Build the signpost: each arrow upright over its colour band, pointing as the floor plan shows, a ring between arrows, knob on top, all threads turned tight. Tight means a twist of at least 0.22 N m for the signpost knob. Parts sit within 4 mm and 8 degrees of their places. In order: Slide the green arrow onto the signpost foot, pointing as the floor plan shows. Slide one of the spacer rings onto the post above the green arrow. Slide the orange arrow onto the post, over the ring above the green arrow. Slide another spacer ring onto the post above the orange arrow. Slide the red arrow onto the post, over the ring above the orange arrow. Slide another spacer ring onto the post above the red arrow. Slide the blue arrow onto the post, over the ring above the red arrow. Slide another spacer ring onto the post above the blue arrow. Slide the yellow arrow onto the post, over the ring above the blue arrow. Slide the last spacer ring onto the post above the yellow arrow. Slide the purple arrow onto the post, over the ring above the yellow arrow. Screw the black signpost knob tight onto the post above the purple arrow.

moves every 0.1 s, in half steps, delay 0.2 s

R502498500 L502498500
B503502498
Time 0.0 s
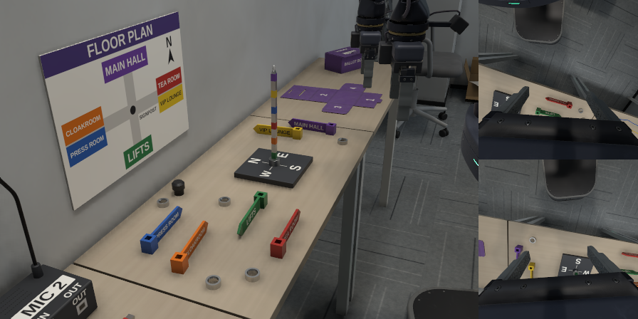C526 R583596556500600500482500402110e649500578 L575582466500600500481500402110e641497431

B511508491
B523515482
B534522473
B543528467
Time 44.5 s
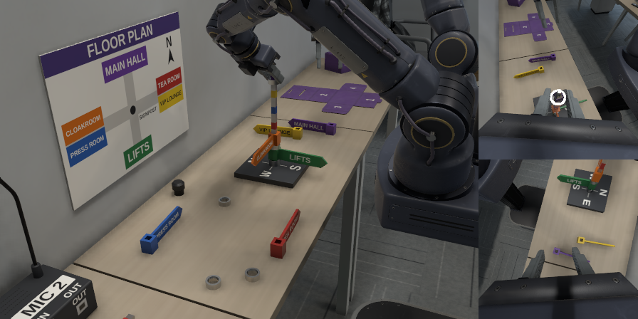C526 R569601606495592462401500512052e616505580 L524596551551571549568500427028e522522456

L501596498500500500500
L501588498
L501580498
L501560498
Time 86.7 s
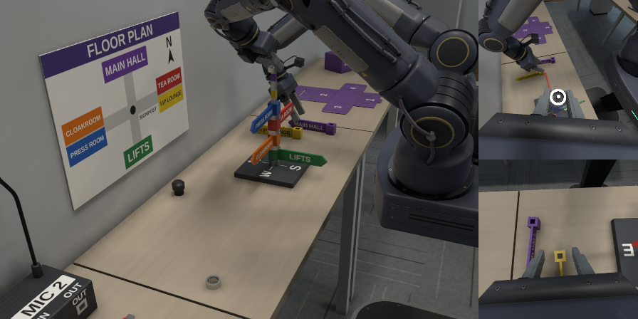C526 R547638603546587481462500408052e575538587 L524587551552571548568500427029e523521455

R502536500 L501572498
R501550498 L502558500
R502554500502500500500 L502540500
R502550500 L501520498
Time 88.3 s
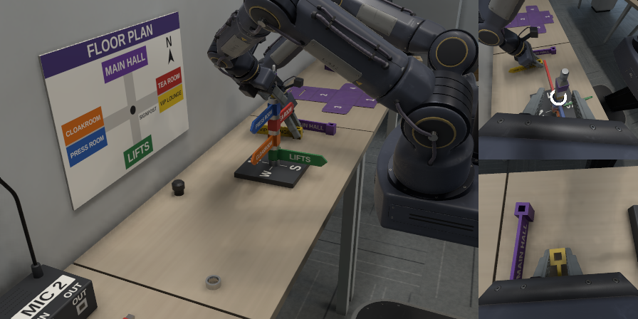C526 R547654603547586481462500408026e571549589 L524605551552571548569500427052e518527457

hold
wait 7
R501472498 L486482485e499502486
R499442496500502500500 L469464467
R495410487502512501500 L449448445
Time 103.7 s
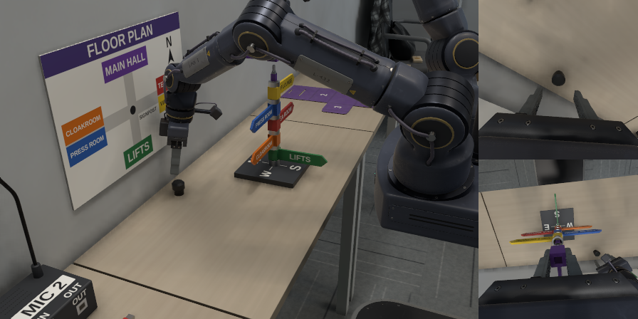C526 R522577549500600500456500410026e599502559 L458637522483598499505500400060e513542470

R502498501
R503498503
hold
L502498501
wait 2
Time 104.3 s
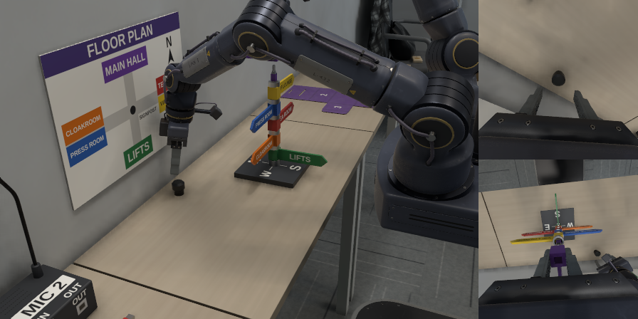C526 R522577550500600500456500410026e599502559 L458637522483598499505500400060e513542470

hold
R502516500
R501534498 L501502498
R503546497 L501518498
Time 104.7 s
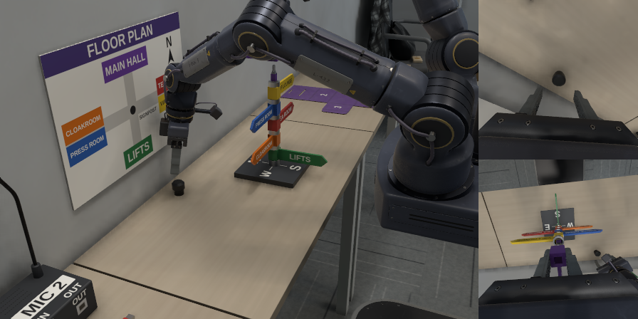C526 R522578550500600500456500410026e599502560 L458637522483598499505500400060e513542470

R502546500500500502500 L502536500
R502540500 L502548500
R502534500 L502552500
R502522500 L502548500
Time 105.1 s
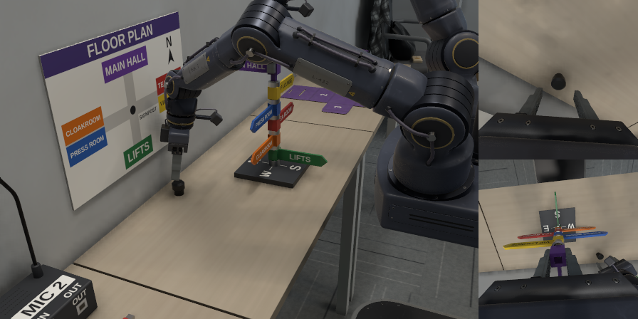C526 R522587550500600500455500410026e596503560 L458644522483598499505500400060e512545471

R502510500e492506508 L502540500
R502502500 L502522500
hold
L502498500
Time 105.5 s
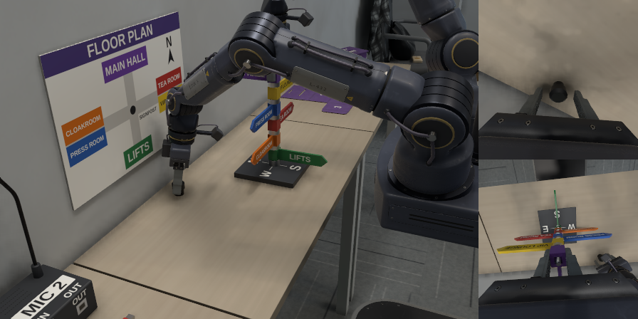C526 R522591550500600500455500410026e595504561 L458652522483599499505500400060e510550473

R502498500500500500527 L502498500500500500460
L502498500500500500460
R502500500 L502500500500500500460
hold
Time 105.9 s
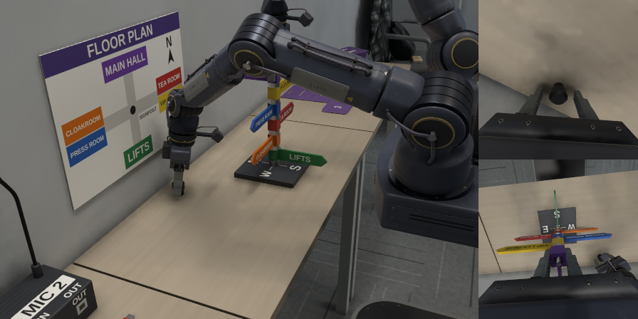C526 R522591550500600500455500410032e595504561 L458652522483598499505500400060e510551473

L502498500500500500460
L502498500500500500461
hold
hold
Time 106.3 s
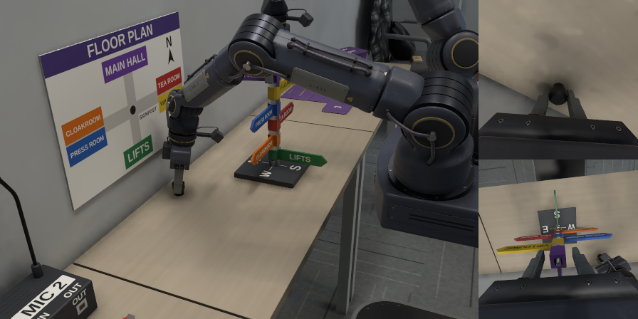C526 R522591550500600500455500410053e595504561 L458652522483599499505500400033e510551473

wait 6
R503472497 L502470500
R506444500 L506438500500496500500
R519422518 L516404506500488502500e520444489
R534424539 L532392511500478500500e527436493
R554446567 L544384518500466500500e537430501
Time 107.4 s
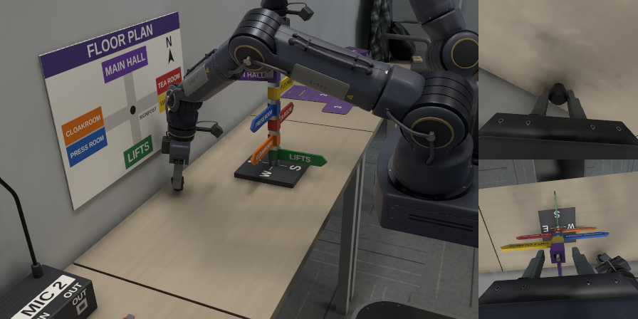C526 R523584550500600500456500410053e599502561 L458645522483599499507500400033e513544471

R569476586 L555386521500458500500
R578494596 L560388524500454500500
R577496592 L557392523500456498500
R579498594 L557390523500454498500
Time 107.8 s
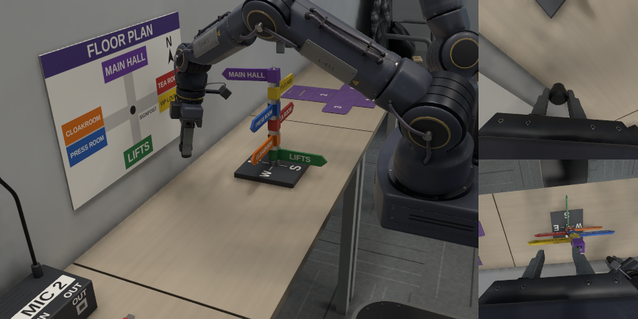C526 R534575565500600500455500410053e613499566 L467621526483598495532501405033e522529472

R579498594 L559390522500454500500
R577502594 L562392524498454500500
R577506592 L564394525500454500500
R574514591 L571400528500452500500e537476517
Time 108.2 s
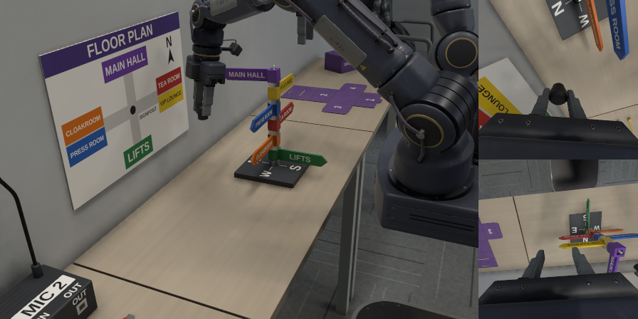C526 R550574584500600500456499410053e627498568 L479599531486598490561501421033e532519475

R568520584 L578410530500450500500
R556520568 L589426535500448498500
R541516548 L599446539500448498500
R523510525 L610472543500450500500
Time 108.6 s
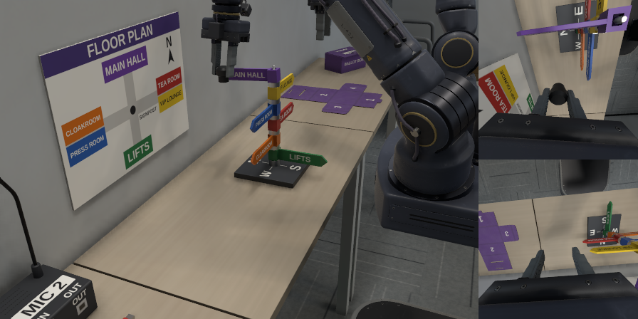C526 R565578603500600499456499410053e633498568 L495578537490598485585501447033e540513479

L608496543500454500500
L589506535500464500500
L564506525500474500500
R501498496 L533502510500486500500
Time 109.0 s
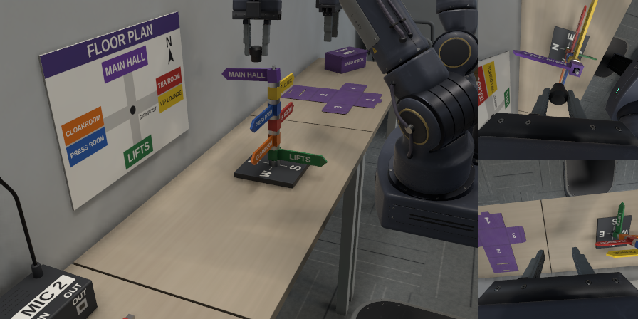C526 R569580608500600500456500410053e633498569 L516574547496598483598500479033e549511485

L513500501
hold
L501500498502500500500
hold
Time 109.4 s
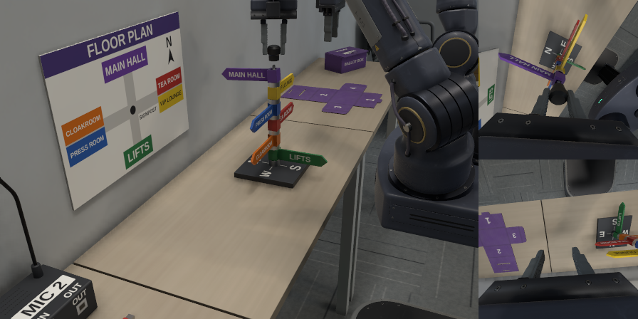C526 R569580608500600500456500410053e633498568 L523575549498598482599500487033e550511486

hold
hold
hold
R499498496 L499498496
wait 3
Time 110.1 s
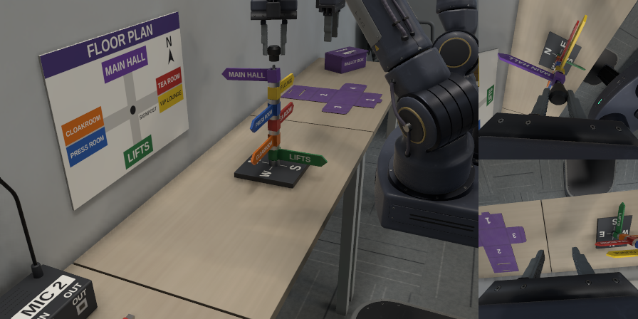C526 R569580608500600500455500410053e633498569 L522575549498598483599500487033e550511486

L501504496
L501510496
L501514496
L501514496
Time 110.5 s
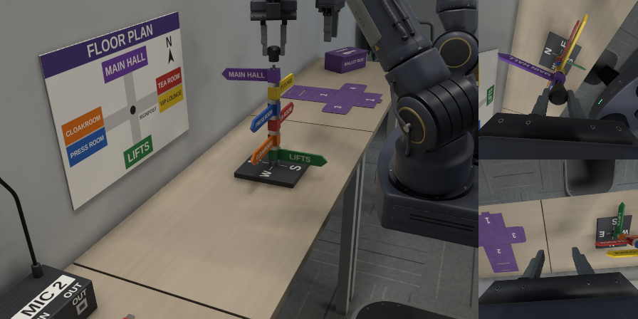C526 R569580608500600500456500410053e633498569 L522576549498599483599500487033e550511485

L501514498
L501514498
hold
hold
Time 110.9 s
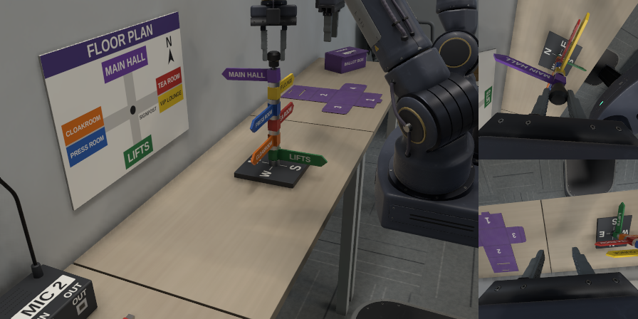C526 R569580608500600500456500410053e633498569 L522579549498598483599500487033e550511486

L501502498500500500512
hold
hold
hold
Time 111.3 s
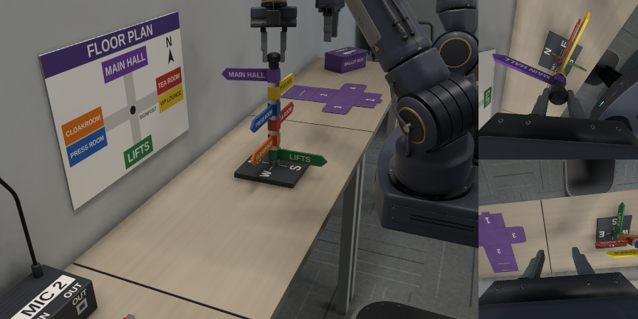C526 R569580608500600500456500410053e633498569 L522579549498598483599500487039e550511486

L501498498502500500500
L502496500510500500500
L500496500520500497500
L500496498524500496500
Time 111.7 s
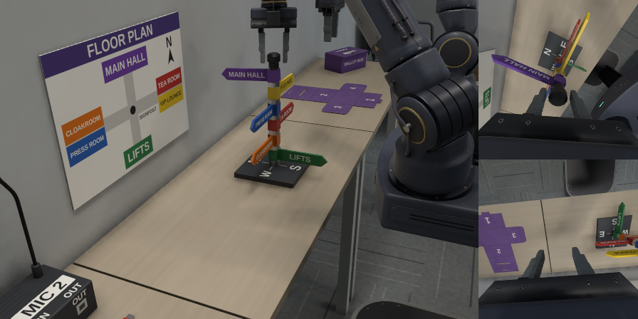C526 R569580608500600500455500410053e633498569 L523580549498599485599500487045e550510485

L502498500522500497500
L502498500514500499500
hold
hold
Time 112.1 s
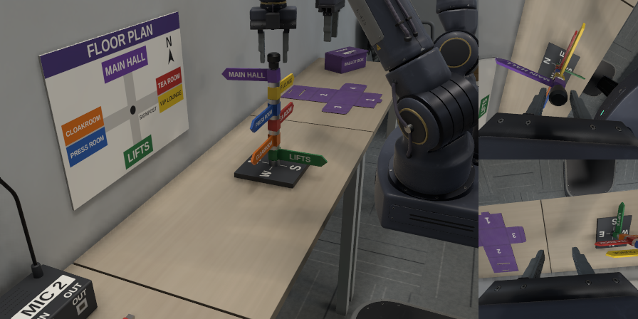C526 R569580608500600500456500410053e633498569 L522579550500600499599500487045e549507477

L501500498500500500460
L501500498500500500460
L501498498500500500460
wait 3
L501500498500500500464
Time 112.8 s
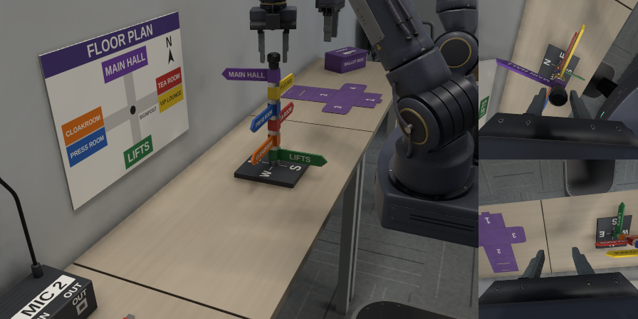C526 R569580608500600500456500410053e633498569 L522579550500600500599500487037e549507477

hold
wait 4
L501500498500544500500e484506494
L501500498500590500500
L501500498500612500500
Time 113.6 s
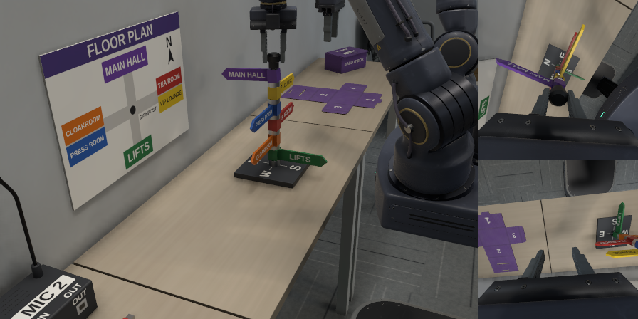C526 R569580608500600500456500410053e633498569 L522579550500600500599500485033e548508477

L501500498500616500500
L501500498500614500500
L501500498500616500500
L500500498500614500500e471516491
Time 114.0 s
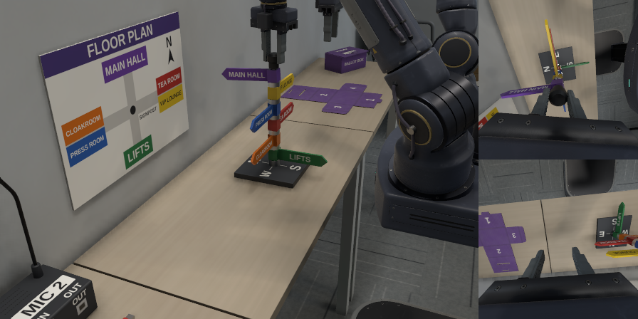C526 R569580608500600500455500410053e633498569 L523579550500600500558500419033e543509475

L500500498500614500500
L500500498500616500500
L500500498500614500500
L500500498500616500500
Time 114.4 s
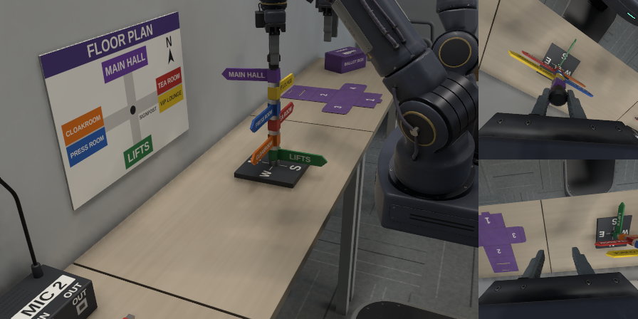C526 R569580608500600500455500410053e633498569 L523579550500600500481500402033e538512473

L500500498500616500500e474520494
L501500498500616500500
L501500498500614500500
L502500500500616500500
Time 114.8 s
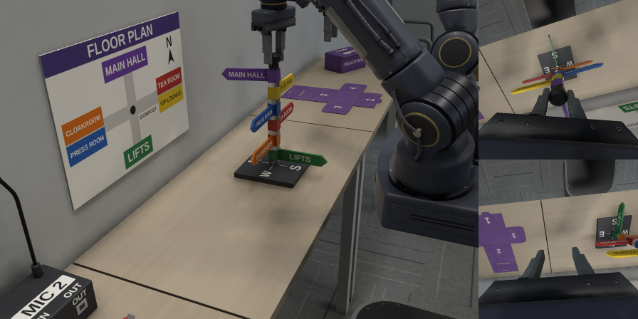C526 R569580608500600500455500410053e633498569 L522580550500600500415500448033e533516472

L502500500500612500500
L502500500500612500500e475524500
R501498498 L502500500500614500500
L502500500500616500500
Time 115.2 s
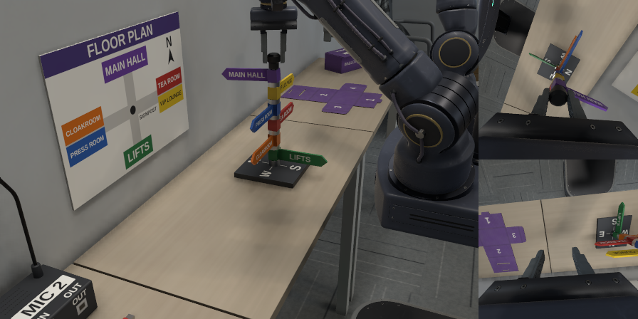C526 R569580608500600500456500410053e633498569 L522580549500600500404500526033e529519471

L502500500500618500500
L501500498500616500500e478526503
L501500498500616500500
L501500498500616500500
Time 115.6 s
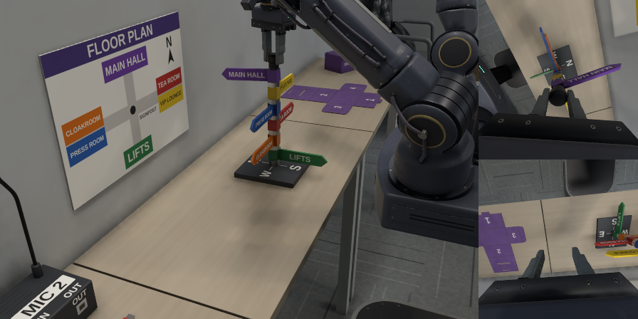C526 R569580608500600500456500410053e633498568 L522580550500600500454500589033e525524471

L501500498500616500500
L501500498500614500500e483526504
L501500498500614500500
L501500498500614500500
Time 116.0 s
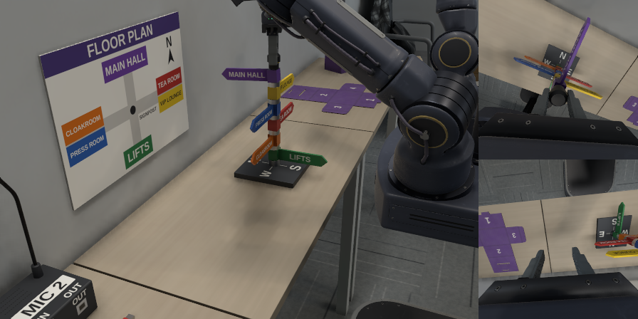C526 R569580608500600500455500410053e633498568 L522580550500600500535500594033e521528472

L501500498500606500500e485522506
L501500498500568500500
hold
hold
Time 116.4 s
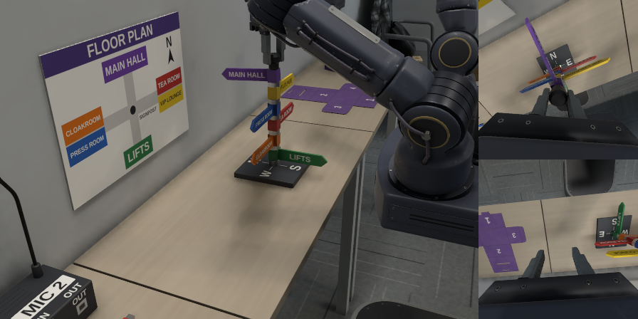C526 R569580608500600500456500410053e633498569 L522580550500600500590500544033e519532472

hold
L501500498500500500512
hold
hold
hold
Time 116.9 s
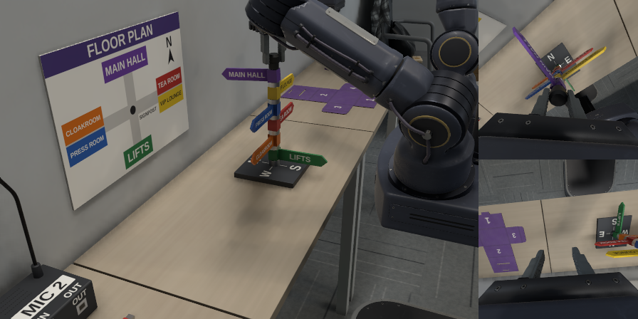C526 R569580608500600500455500410053e633498569 L522580550500600500592500539035e519532472

hold
hold
L501498498500476500500
L501496498500432500500
L501494498500398502500e512482497
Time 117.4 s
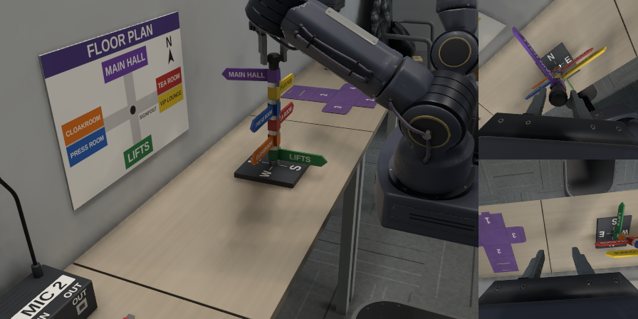C526 R569580608500600500455500410053e633498569 L522580550500600500590500544045e519532472

L501496498500386502500
L501498498500388500500
L501498498500384500500
L501498498500386500500e516482498
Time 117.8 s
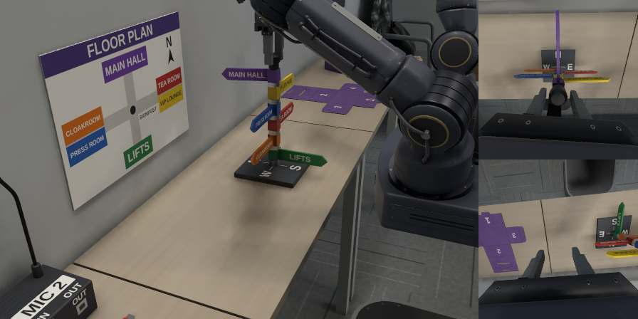C526 R569580608500600500455500410053e633498569 L522580550500600500534500594045e522528472

L501498498500386500500
L501498498500384500500
L501498498500386502500
L501498498500384502500e514482499
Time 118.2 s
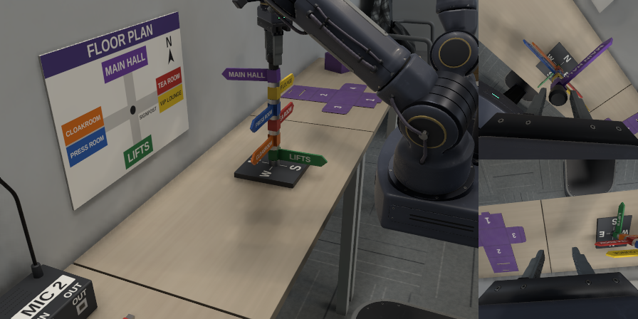C526 R569580608500600500455500410053e633498568 L523579550500600500455501589045e526523472

L501498498500386500500
L500500498502386500500
L500498498500384500500
L501498498500386500500
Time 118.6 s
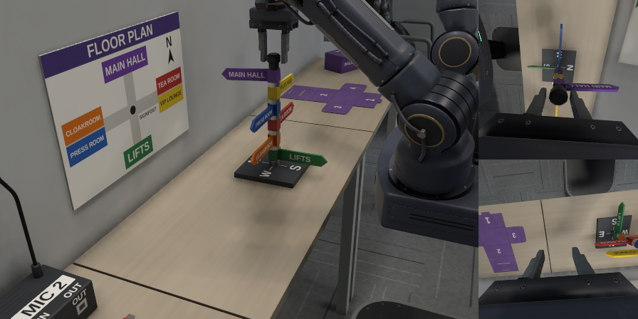C526 R569580608500600500456500410053e633498569 L522579550500600500404500527045e529519472

L501498498500386500500e517486504
L501500496500386500500
L501500498500384500500
L501498498500386500500
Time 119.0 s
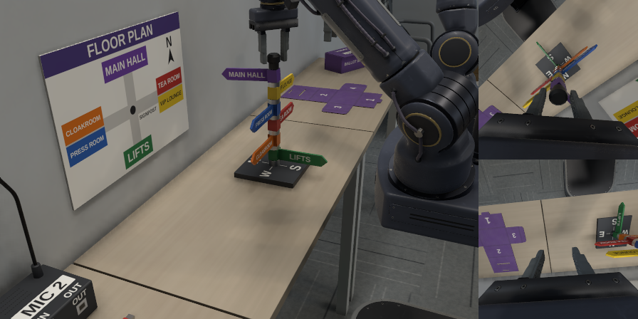C526 R569580608500600500455500410053e633498569 L522580550500600500415500448045e534515472

L501496498500386500500
L501498498500386500500e519488503
L501498498500386502500
L501498498500388502500
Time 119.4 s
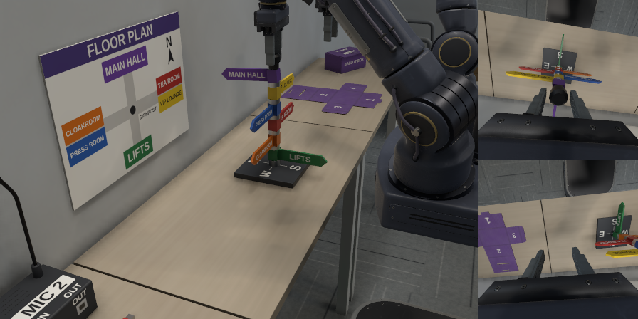C526 R569580608500600500455500410053e633498569 L523579550500600500481500402045e539512474

L501498498500386500500
L501500496500386500500
L500500498500386500500e518492506
L501498498502388500500
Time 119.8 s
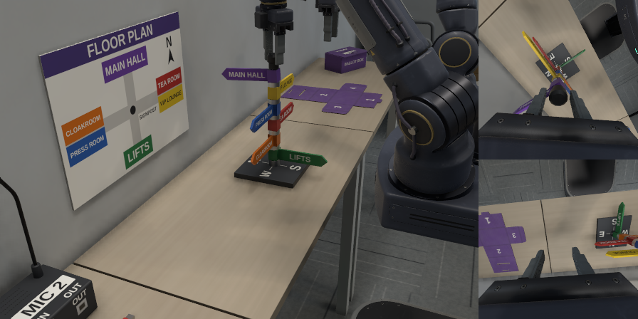C526 R569580608500600500455500410053e633498569 L522579550500600499559499419045e544509475

L501498498500386500500
L501498496500412502500
L501498498500452502500
hold
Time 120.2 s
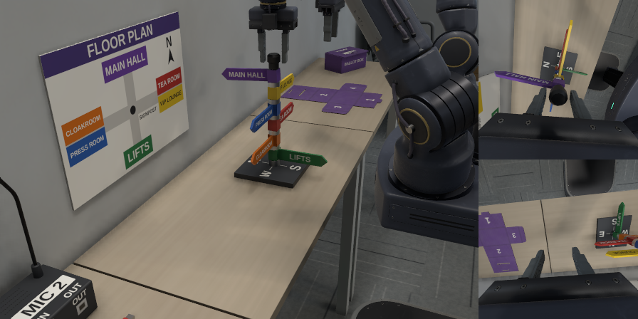C526 R569580608500600500455500410053e633498569 L522579550500600500598500482045e548507477

hold
L501500498500502500460
L501500498500502500460
L501498498500500500460
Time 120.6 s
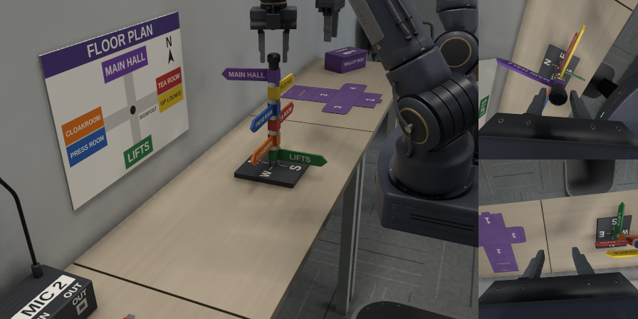C526 R569580608500600500455500410053e633498569 L523579550500600500599500488045e549507477

hold
L501498498500500500460
hold
L501500498500526500500
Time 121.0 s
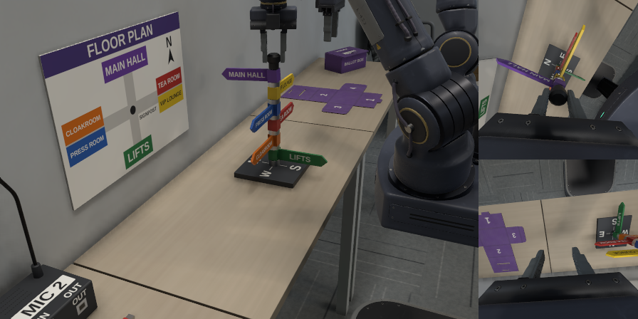C526 R569580608500600500456500410053e633498569 L522579550500600500599500488033e549507477

L501500498500570500500
L501500498500602500500e473512490
L501500498500612500500
L501500498500616500500
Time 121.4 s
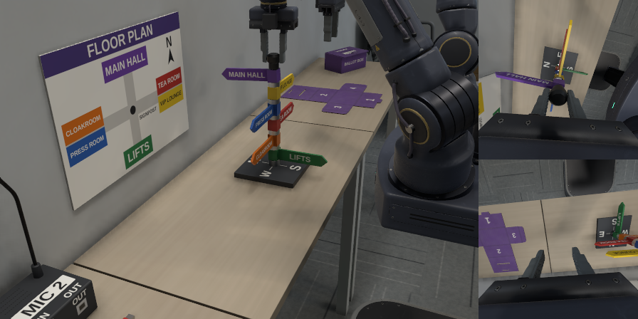C526 R569580608500600500456500410053e633498569 L523579550500600500586500449033e546508476

L501500498500614500500
L500500498500614500500
L500500498500612500500
L500500498500616500500e471518493
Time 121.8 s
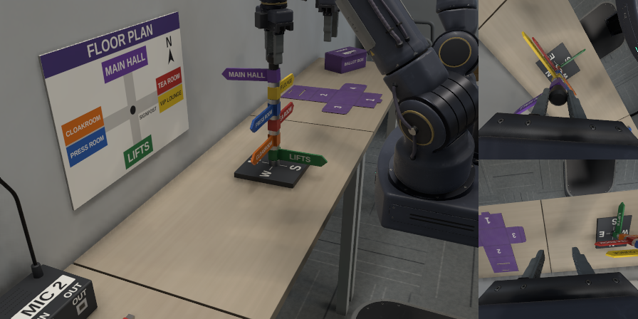C526 R569580608500600500455500410053e633498569 L523579550500600500521500402033e541510474

L500500498500614500500
L500500498500614500500
L500500498500614500500
L500500498500616500500
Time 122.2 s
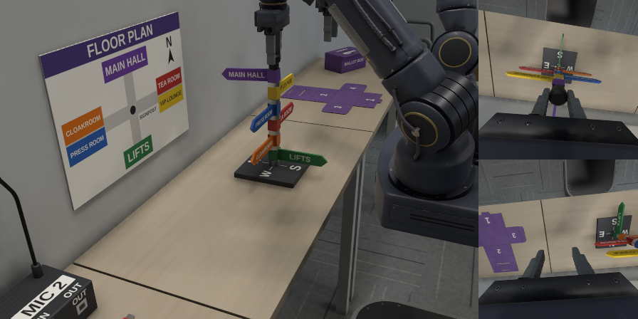C526 R569580608500600500455500410053e633498569 L523579550500600500443500418033e536513472

L500500498500616500500e473522499
L502500500500614500500
L502500500500616500500
L502500500500614500500
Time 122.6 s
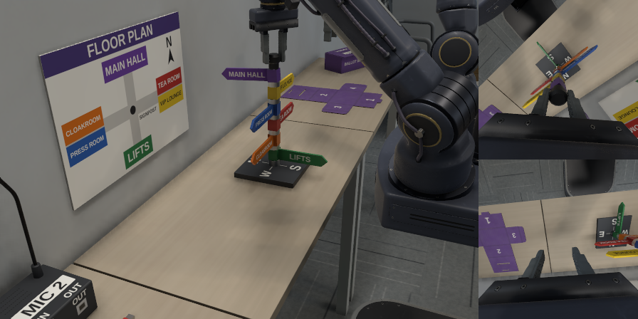C526 R569580608500600500455500410053e633498569 L522580549500600500401500486033e531517471

L502500500500614500500e478524501
L502500500500614500500
L502500500500614500500
L502500500500616500500
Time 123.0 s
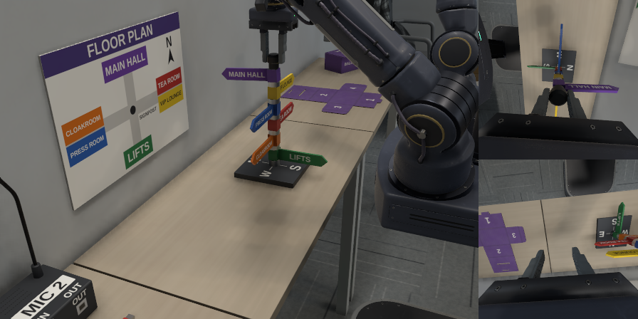C526 R569580607500600500455500410053e633498569 L522580549500600500422500563033e527521471

L502500500500616500500e478526501
L502500500500616500500
L501500498500614500500
L501500498500614500500
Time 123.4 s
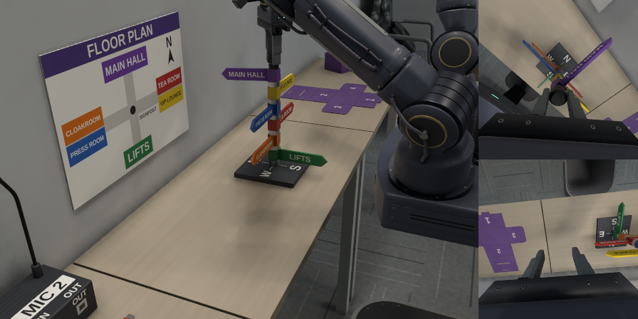C526 R568580608500600500456500410053e633498569 L522580550500600500494500600033e523526471

L501500498500614500500e483526504
L501500498500614500500
L501500498500616500500
L501500498500590500500
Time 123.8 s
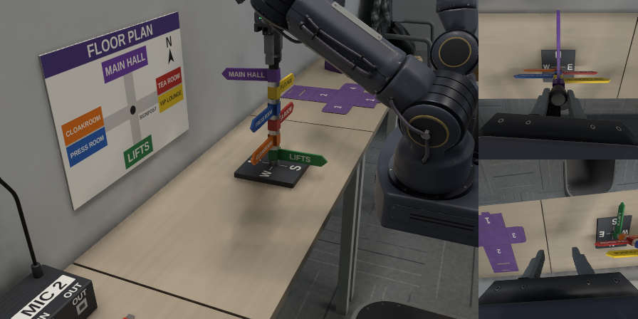C526 R569580608500600500455500410053e633498569 L522580550500600500569500573033e520530472

L501500498500546500500
Le494512501
hold
hold
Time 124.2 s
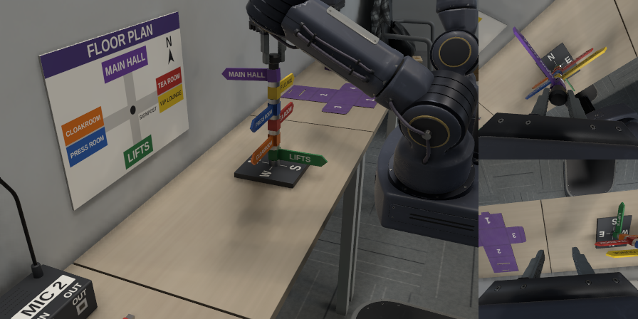C526 R569580608500600500455500410053e633498569 L522580550500600500592500539033e519533472

hold
L501500498500500500512
hold
hold
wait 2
